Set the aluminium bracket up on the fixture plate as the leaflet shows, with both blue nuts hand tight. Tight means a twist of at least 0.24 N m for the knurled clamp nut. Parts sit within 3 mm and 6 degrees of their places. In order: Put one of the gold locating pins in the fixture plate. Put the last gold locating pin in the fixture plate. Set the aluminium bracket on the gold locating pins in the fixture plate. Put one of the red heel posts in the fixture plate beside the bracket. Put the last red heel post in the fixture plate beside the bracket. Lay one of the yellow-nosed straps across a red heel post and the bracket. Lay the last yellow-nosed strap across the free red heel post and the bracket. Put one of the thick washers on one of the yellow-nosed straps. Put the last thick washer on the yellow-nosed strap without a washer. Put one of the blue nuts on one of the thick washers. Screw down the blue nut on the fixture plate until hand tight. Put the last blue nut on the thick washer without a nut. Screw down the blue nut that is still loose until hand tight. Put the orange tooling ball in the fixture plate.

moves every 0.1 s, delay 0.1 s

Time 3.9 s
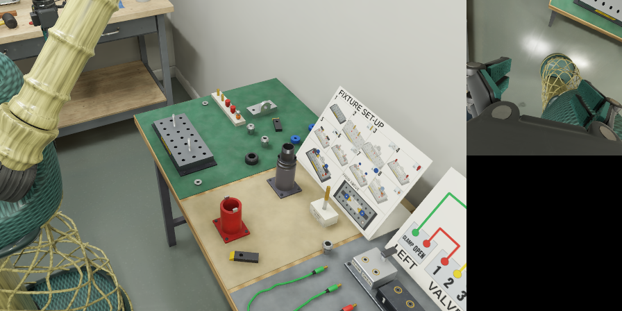C541 R354667578500600501548501412112e432576494

hold
R500497500
R500490500e500491500
R499482500e500482500
R499478500e500478500
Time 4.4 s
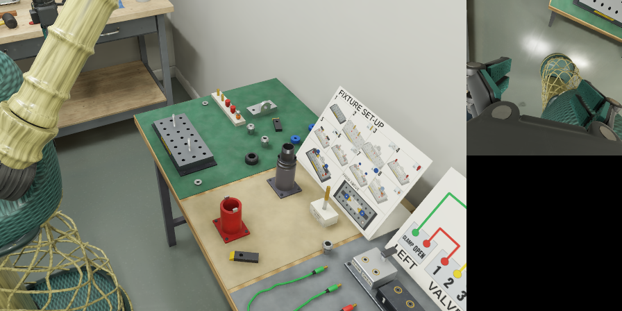C541 R354662578500600501548501412112e432572493

R499481500e500480501
R500486500e500483501
hold
hold
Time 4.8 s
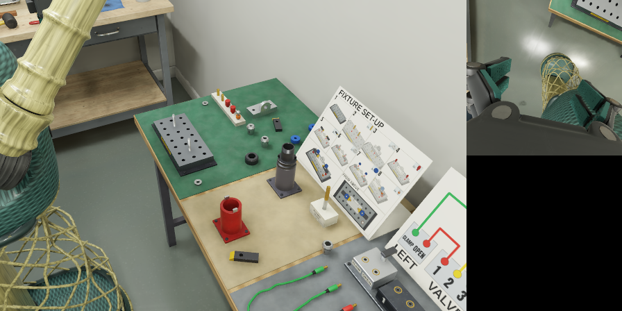C541 R353656578500600501548501412112e432566494

hold
hold
R500499500
B500500502
B501500511
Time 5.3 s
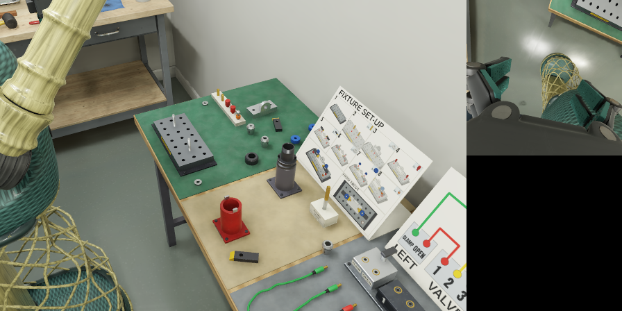C541 R353656578500600501548501412112e432566494

B502500526
R499500501 B503500542
B504500555
B504500563
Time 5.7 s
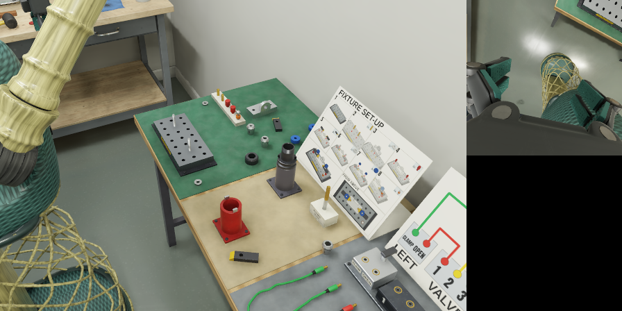C541 R346656580500600501554501416112e431566502

R499500500 B504500566
B504500562
B504500554
B503500541
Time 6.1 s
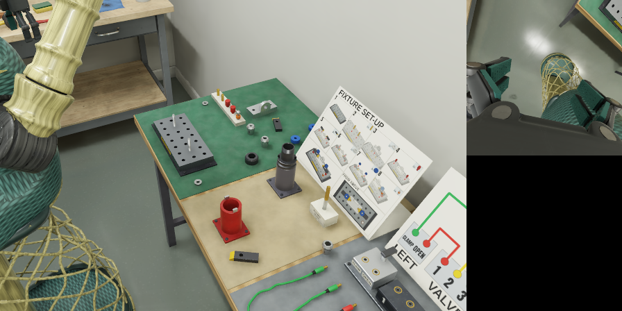C541 R324656584500600501570501429112e423566527

B502500525
R501500499
R502500499
hold
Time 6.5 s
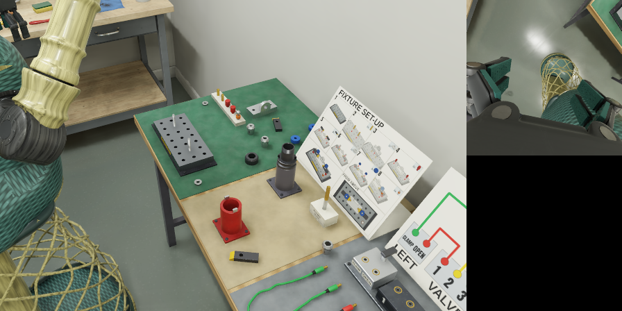C541 R318656585500600501575501434112e421566532

hold
hold
hold
hold
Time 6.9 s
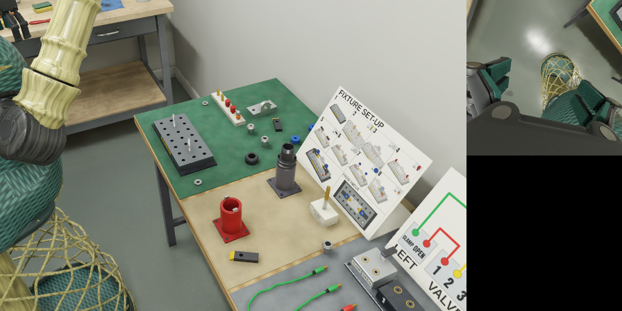C541 R318656585500600501575501434112e421566532

R510505504500499500500
R521511508
R533516513500498500500
R541519515500497500500e529515498
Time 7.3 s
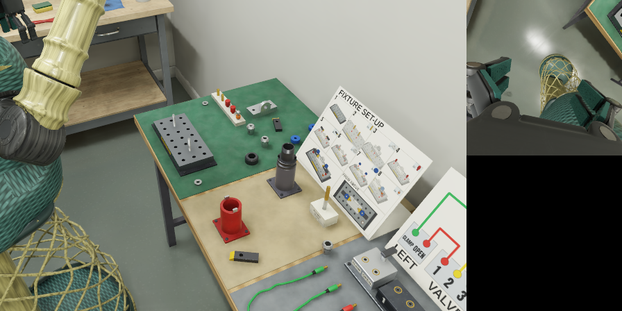C541 R327660588500600501576501435112e428570532

R544521516500497500500e530516497
R544521516500497500500e530517497
R544522517500497500500e529518497
R544522517500497499500
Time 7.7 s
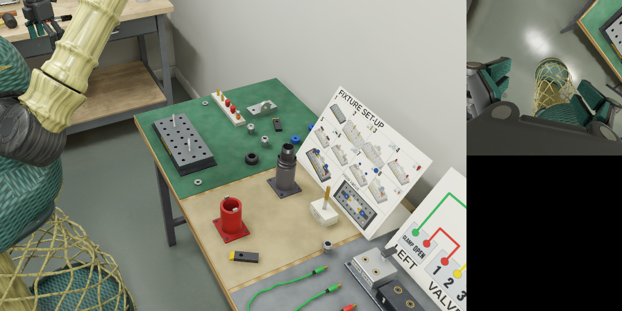C541 R346670595499600500579501439112e441577531

R544521517500497499500
R544521517501497500500
R544522517501497500500
R544521517500497499500
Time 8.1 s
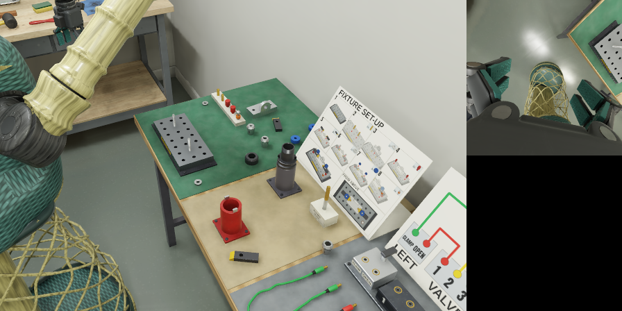C541 R366680603499600501582501443112e454587529

R544521517500497499500e520517495
R544522517500497499500e519516494
R543522517500497499500
R544521517501498500500
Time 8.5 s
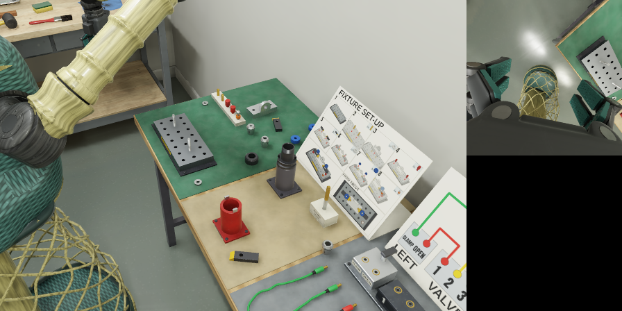C541 R385689610500600500585500447112e463596527

R544522517501497500500
R544521517501497499500
R544521517500497499500
R544522518500497500500
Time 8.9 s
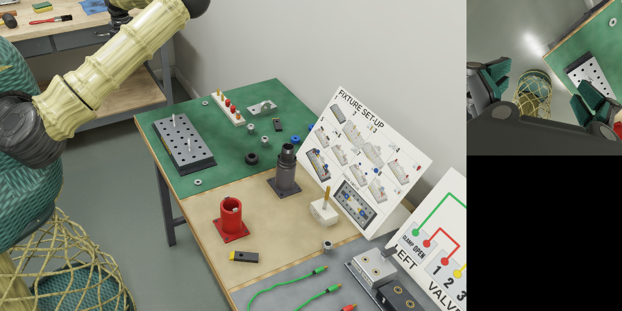C541 R405699618499600500587500450112e472605525

R543522518501497500500
R544522517501497499500
R543521517500497499500
R543521517500497499500
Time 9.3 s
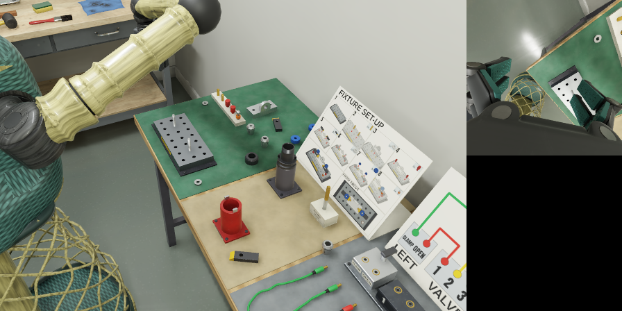C541 R424708625499600500589500455112e477615524

R544522518501498499500e507518500
R544521518501498500500e506518501
R544521517501497500500
R544522517501497499500
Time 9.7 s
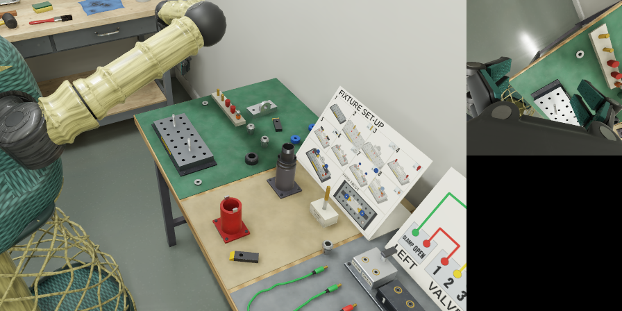C541 R444718633499600500591501458112e480624524

R543522518500497499500
R543521518500497499500
R543521518501497499500
R543521518501497500500
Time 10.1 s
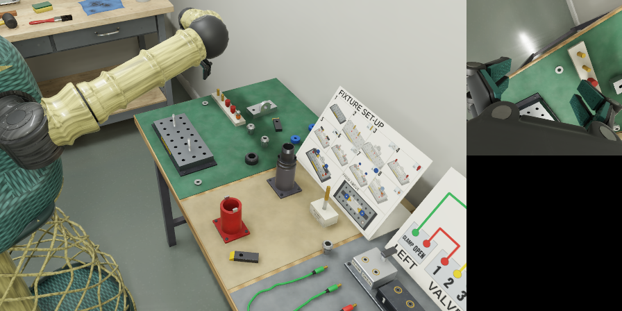C541 R464728640500600499593500463112e481635527

R542521517501497500500
R540519517501497499460
R531515514501498499460
R521510510501499499460
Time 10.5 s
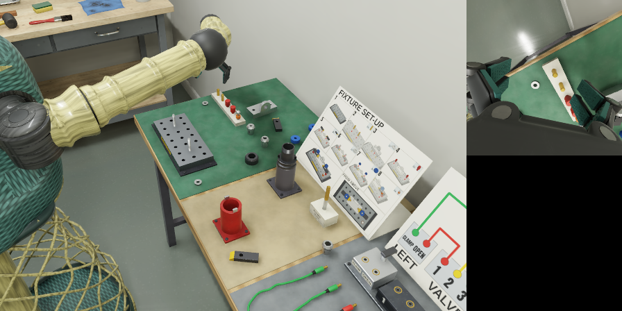C541 R481736647499600499594501467112e480646532

R511504505
hold
hold
R498499501500500500460
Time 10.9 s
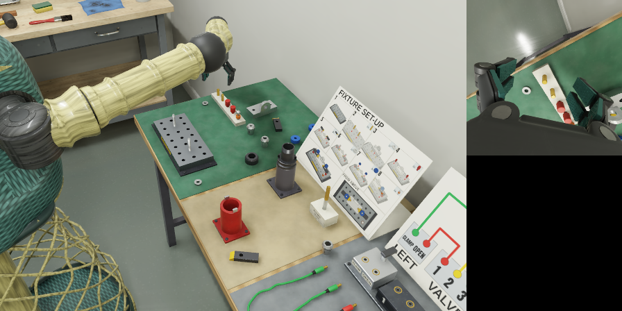C541 R484738648500600500594500467081e479647533

R499500501500500500460
R500500500500500500468
hold
R499499500
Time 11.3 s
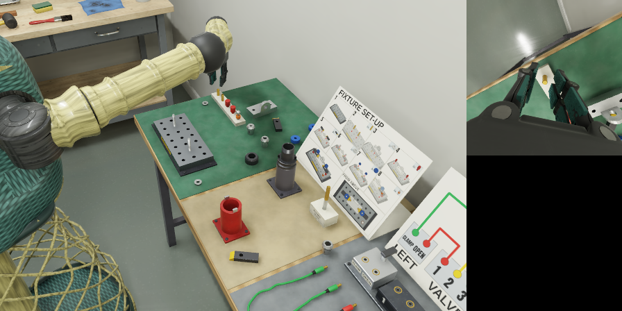C541 R484738648500600500594500467031e479647533

hold
hold
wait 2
R499499501
hold
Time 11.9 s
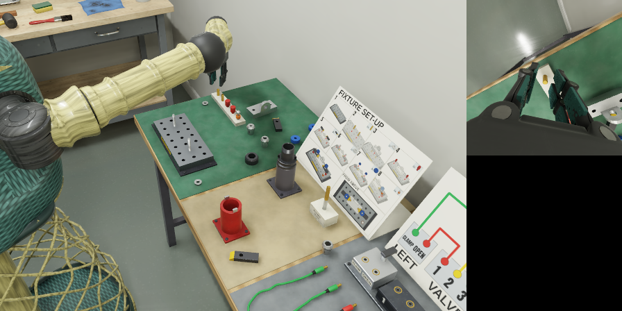C541 R484738648500600500594500467031e479647533

hold
hold
R503508496
R505517494
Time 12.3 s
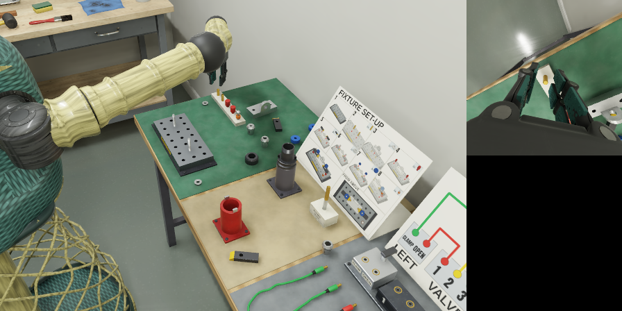C541 R484739648500600500594500467031e479648533

R504520495
R502517498
R500510499
R499503500
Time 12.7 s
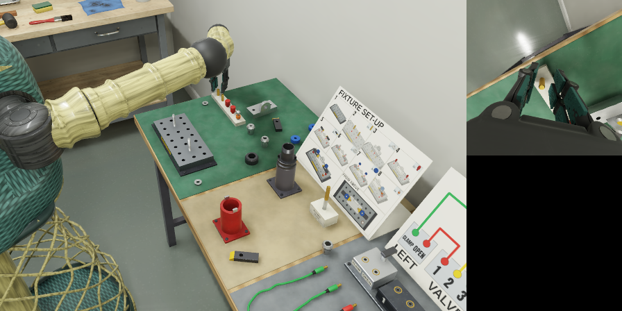C541 R485746646500600500594500467031e480652532

hold
R500500500500500500470
hold
hold
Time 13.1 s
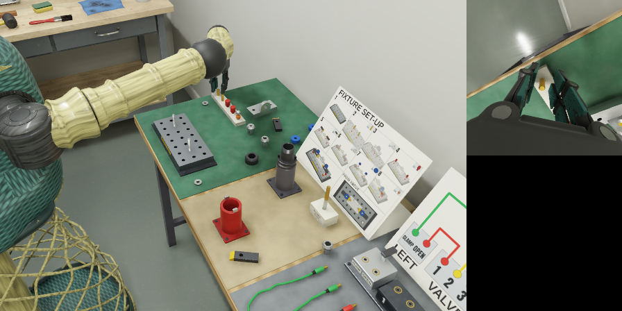C541 R485746646500600500594500467014e480652532

hold
hold
hold
R500492500
R499484500
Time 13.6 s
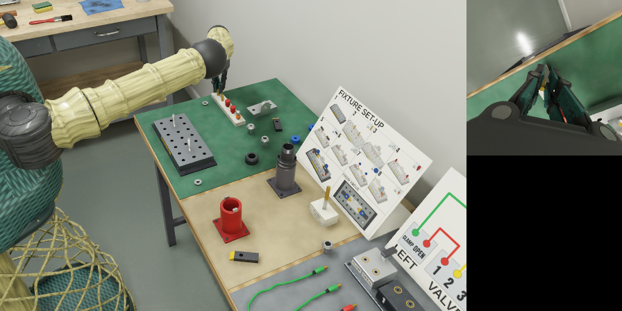C541 R485746646500600500594500467011e480652532

R499477498
R498477493
R494481479e512478481
R488487464
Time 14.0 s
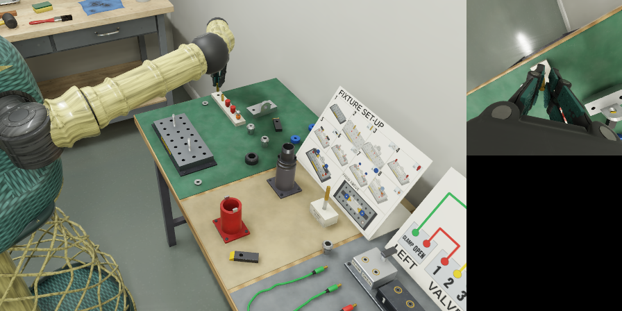C541 R484736642500600500594500467011e483644527

R486492454
R485496450
R485498451
R484499451
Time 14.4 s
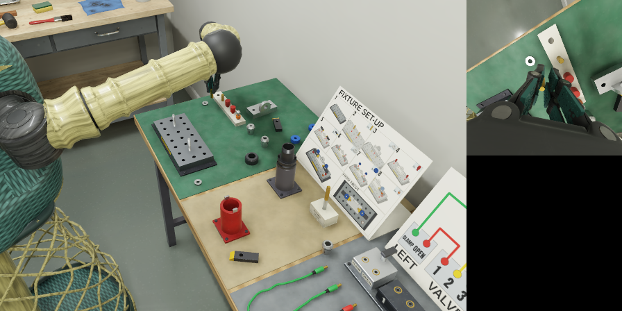C541 R477734622501600501594500467011e492635510

R484498451
R485498451
R485498451
R484498451
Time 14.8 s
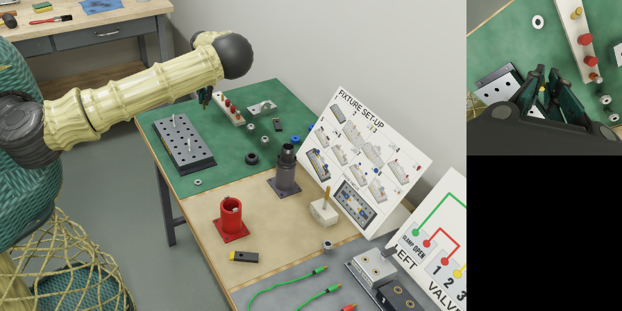C541 R471733601500600501594500467011e498630493

R484499450
R485499451
R485499451
R485500451
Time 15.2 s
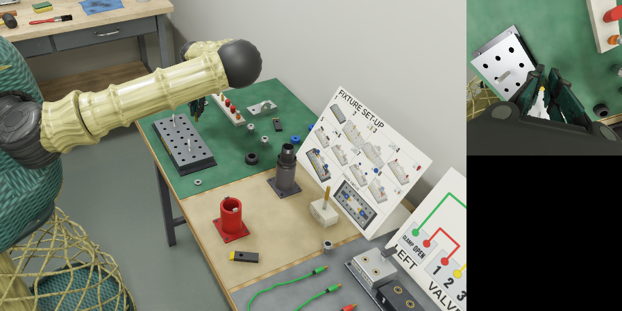C541 R464733579500600501594500467011e502627476

R485500453
R486501457
R489504468
R494508481
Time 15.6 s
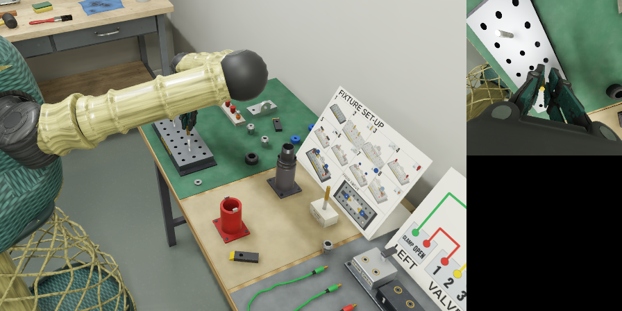C541 R459733563500600501594500467011e504626465

R497507492
hold
hold
hold
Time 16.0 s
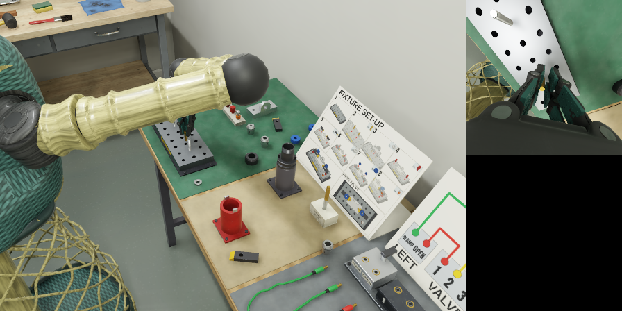C541 R458735559500600500594500467011e504626462

R499503500
R498507501
R498508501
R498508501
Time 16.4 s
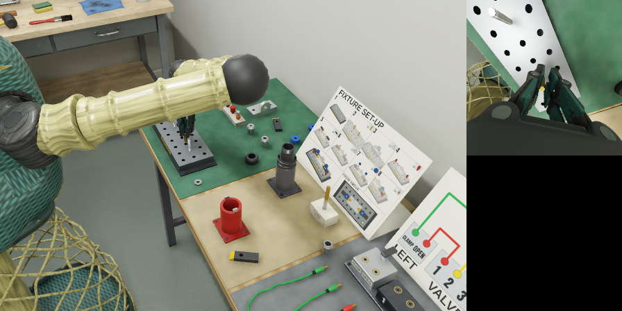C541 R457738560500600500594500467011e504627463

R498508500
R499508500
R500505500
hold
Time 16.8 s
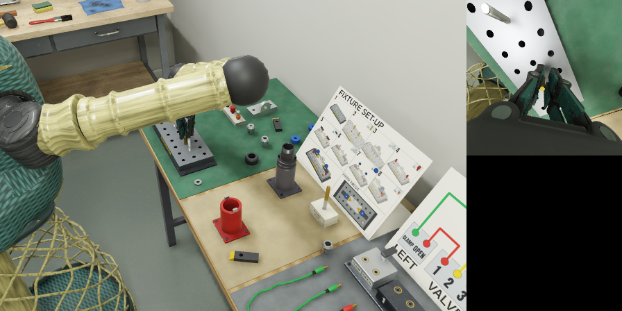C541 R457741560500600500594500467011e505629464

hold
hold
R499505500
R499510500
R500511500
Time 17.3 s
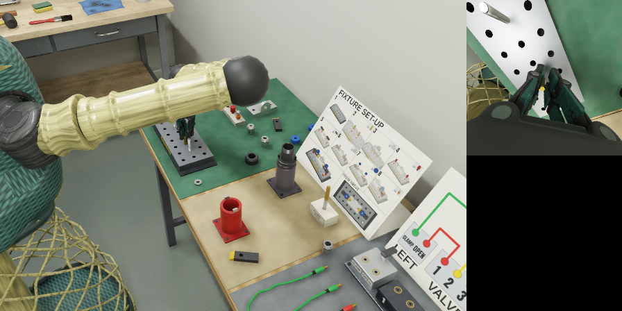C541 R457742560500600500594500467011e505630465

R500510500
R499507500
R500504500500500500515
R500502500500500500513
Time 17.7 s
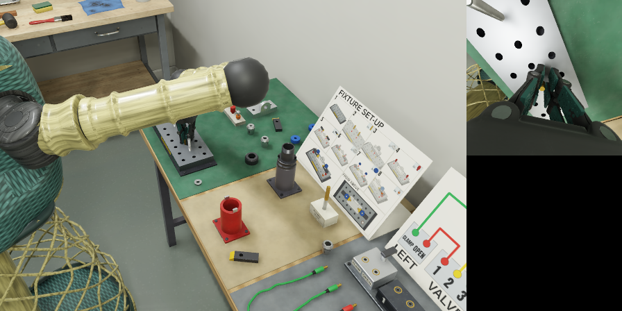C541 R457746560500600500594500467011e505631466

hold
hold
hold
hold
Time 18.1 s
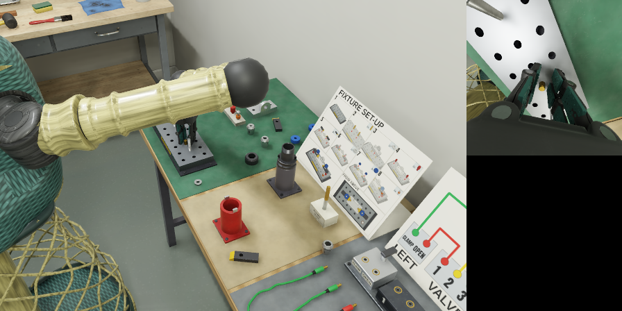C541 R457747560500600500594500467024e505631466

R500489500e499497497
R500477502500500500506e499491492
R502466508e497486495
R506464516e496485501
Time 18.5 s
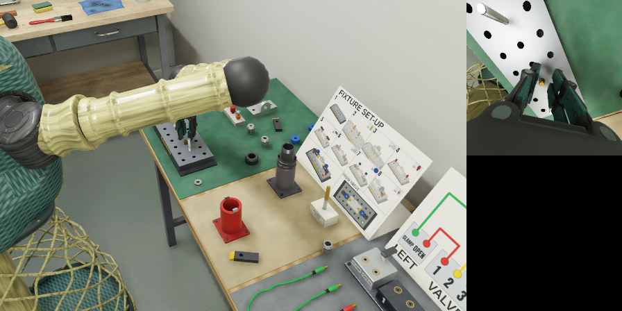C541 R458738561500600500594500467030e504628464

R512474530
R516489539499500500500
R518499545
R519503546
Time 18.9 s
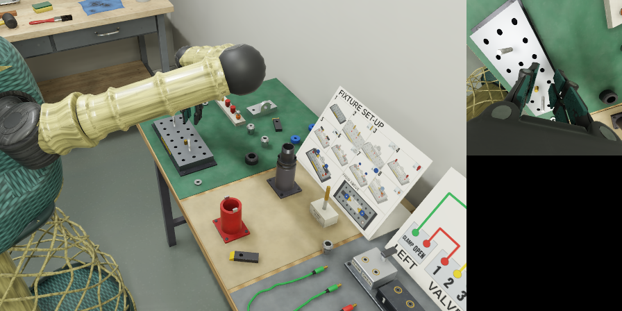C541 R464731577499600500594500467030e502625474

R519505545
R519505545
R519506546
R519506546
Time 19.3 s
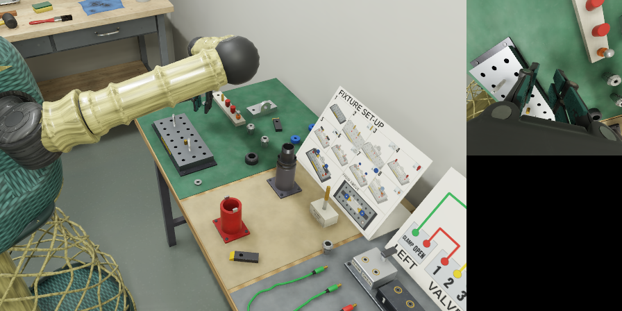C541 R473733596499600499594500467030e499629490

R519506546
R519505546
R519505545
R519506545
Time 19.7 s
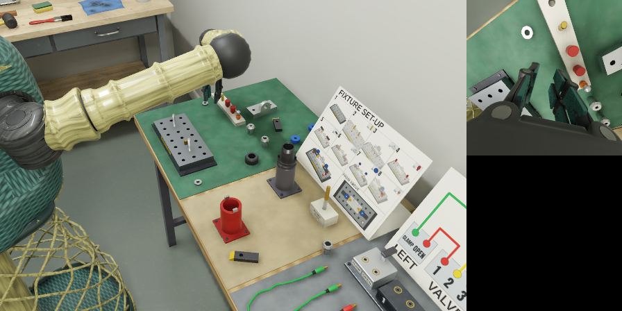C541 R481735616499600499594501467030e494635506

R519505544501501499500
R517505541
R514504533
R509503523
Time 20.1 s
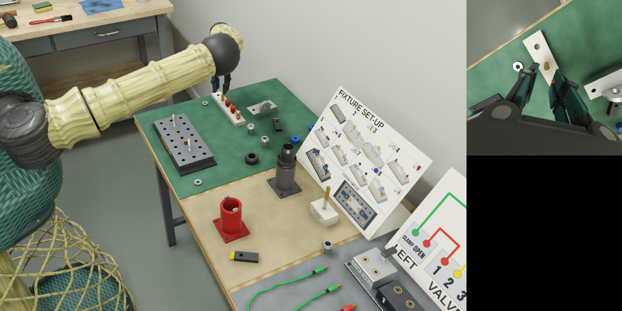C541 R489737633499600499594501466030e487642520

R505501511
hold
R500500500
hold
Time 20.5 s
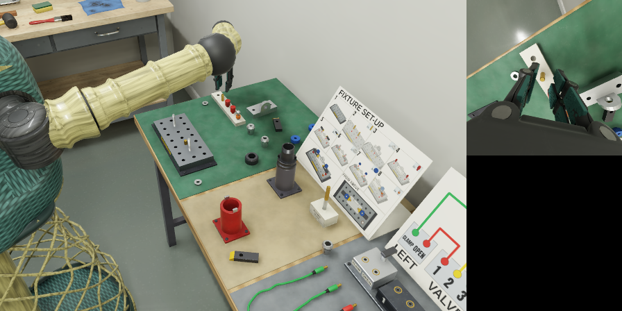C541 R490737636500600500594500466030e486643522

R500502500
R500509500
R500517500
R499520500
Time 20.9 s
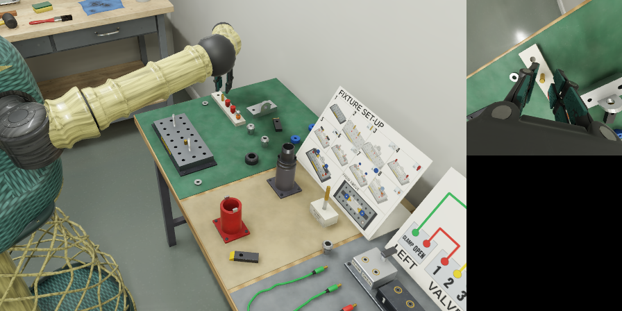C541 R490741636500600500594500466030e486645523

R499517500
R499510500
hold
hold
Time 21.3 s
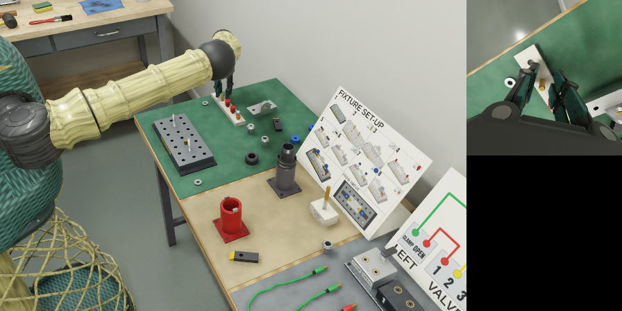C541 R490746636500600500594500466030e486648524

R500499500500500500470
R500500500
hold
hold
hold
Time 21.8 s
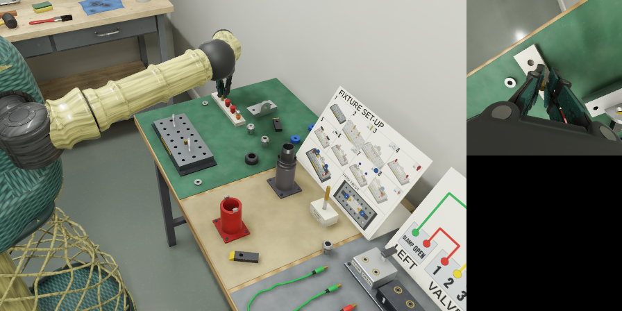C541 R490746636500600500594500466011e486648524

hold
R499493500
R499485500
R499478498
R497477494500502500500
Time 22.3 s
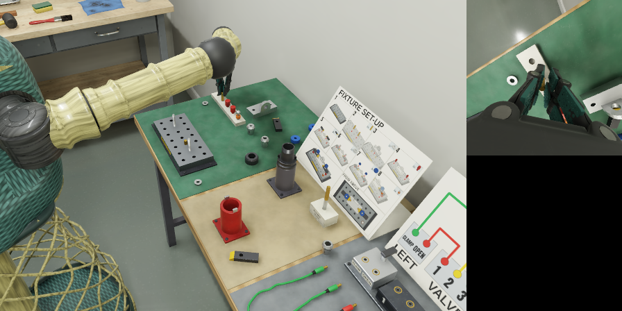C541 R490741636500600500594500466011e486645523

R490480483500512500500
R482486470500524500500
R476492462499531500500
R475496459499534501500
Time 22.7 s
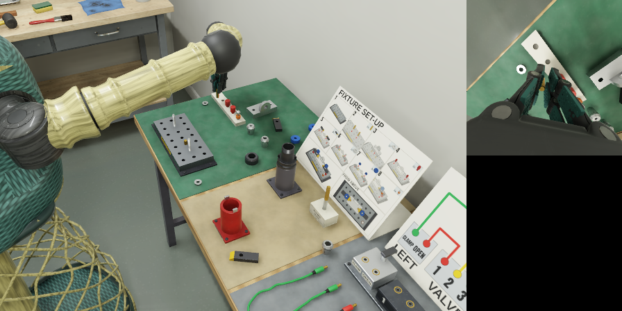C541 R483734625501600501579500439011e491635513

R475498459499534501500
R475499458499535501500
R474498458499535500500
R474498459499534500500
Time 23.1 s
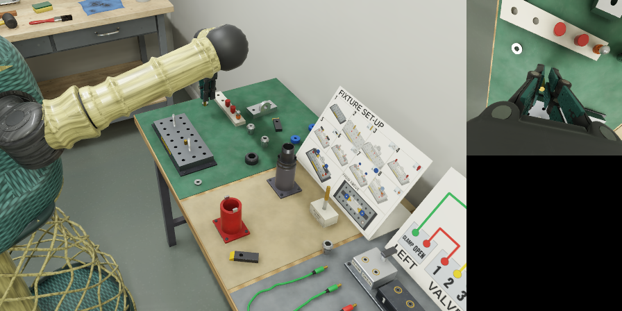C541 R472734607501600501539500408011e494626501

R474499459499534501500e502478478
R475500459499535501500
R475501458499535500500
R475502459499534500500
